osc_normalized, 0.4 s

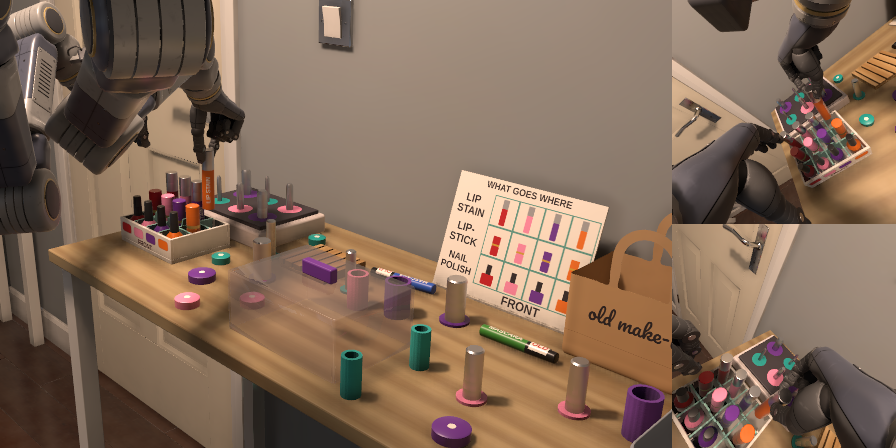R 503 277 177, -5 16 -99, 94 35 1, 7, tips 15 32 124, 15 64 125, 7 45 62, -10 42 56, -22 42 51. L 382 379 192, 0 0 -100, -100 0 0, 96, tips 15 12 123, 21 -106 124, 4 -106 125, -13 -107 122, -28 -104 102. Base. Camera -339 -859 539, 68 66 -33, 70 -71 2

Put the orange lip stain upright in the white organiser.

[0.001, -0.028, -0.176, 0.000, 0.000, 0.000, 1.00, 0.000, 0.000, 0.000, 0.000, 0.000, 0.000, 0.000, 0.000, 0.000, 0.000, 0.000, 0.000, 0.000, 0.000, 0.000, 0.000, 0.000, 0.000, 0.000, 0.000, 0.000, -1.00, 0.000, 0.000, 0.000, 0.000, 0.000, 0.000, 0.000, 0.000, 0.000, 0.000, 0.000, 0.000, 0.000, 0.000, 0.000, 0.000, 0.000, 0.000]
